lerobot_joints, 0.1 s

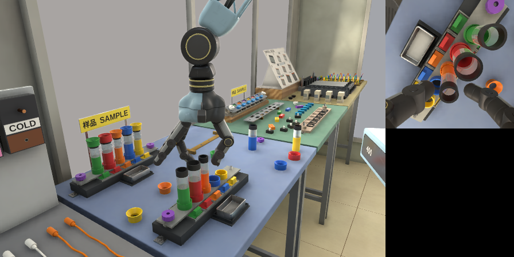R joints 1 19 4 124 -2 36 -5, 578 15 134, 2 0 -100, 99 16 2, 41, tips 0 -34 175, 30 113 167, 0 31 178, -30 114 166. Torso joints 505. Base. Camera 428 648 426, 25 -92 -31, -97 -25 -4
{"j1.pos": 1.3, "j2.pos": 18.8, "j3.pos": 3.6, "j4.pos": 124.2, "j5.pos": -2.3, "j6.pos": 36.1, "j7.pos": -5.5, "grip.pos": 27, "thumb_x.pos": 0.0, "thumb_y.pos": -33.7, "thumb_z.pos": 175.3, "index_x.pos": 30.3, "index_y.pos": 113.1, "index_z.pos": 166.7, "middle_x.pos": 0.0, "middle_y.pos": 30.6, "middle_z.pos": 177.9, "ring_x.pos": -30.3, "ring_y.pos": 114.0, "ring_z.pos": 166.1, "t1.pos": 504.6, "forward.pos": 0.0, "left.pos": 0.0, "turn_left.pos": 0.0}

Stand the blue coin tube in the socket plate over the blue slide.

{"j1.pos": 1.9, "j2.pos": 16.9, "j3.pos": 3.6, "j4.pos": 123.7, "j5.pos": -2.0, "j6.pos": 38.4, "j7.pos": -6.2, "grip.pos": 35, "thumb_x.pos": 0.0, "thumb_y.pos": -39.7, "thumb_z.pos": 175.3, "index_x.pos": 30.3, "index_y.pos": 123.1, "index_z.pos": 158.7, "middle_x.pos": 0.0, "middle_y.pos": 37.4, "middle_z.pos": 177.9, "ring_x.pos": -30.3, "ring_y.pos": 123.0, "ring_z.pos": 158.1, "t1.pos": 504.7, "forward.pos": 0.1, "left.pos": 0.0, "turn_left.pos": 0.0}
